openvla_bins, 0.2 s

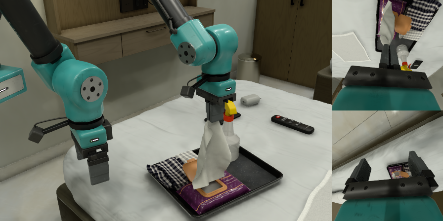R -161 117 761, 2 90 44, -47 -38 80, 94. L 126 13 903, 4 91 40, -53 -32 79, 2. Camera 1170, -2 -90 -44

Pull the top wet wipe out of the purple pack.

128 128 128 128 128 128 255 128 128 128 128 128 128 4
